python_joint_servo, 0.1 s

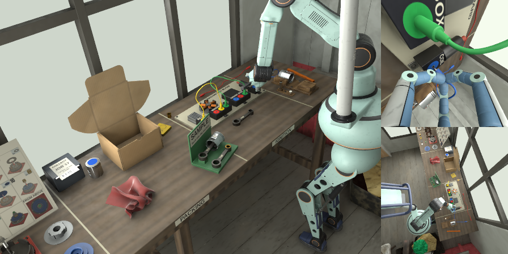R joints -28 40 128 77 -54 -9, 450 33 73, 57 -57 -60, 43 -42 80, 5, tips 0 -7 130, 6 6 134, -15 7 136. Torso joints 300. Base. Camera -496 1326 947, 62 -53 -58, -70 -70 -11
arm.servo_j([-0.483, 0.701, 2.237, 1.351, -0.948, -0.153])
arm.gripper.move(0.005)
arm.move_thumb(0.000, -0.007, 0.130)
arm.move_index(0.006, 0.006, 0.134)
arm.move_middle(-0.015, 0.007, 0.136)
torso.move(0.300)
base.move(0.000, 0.000, 0.000)

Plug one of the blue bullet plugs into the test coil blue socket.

arm.servo_j([-0.487, 0.716, 2.230, 1.353, -0.947, -0.149])
arm.gripper.move(0.000)
arm.move_thumb(0.000, -0.007, 0.129)
arm.move_index(-0.003, -0.002, 0.127)
arm.move_middle(-0.003, 0.001, 0.128)
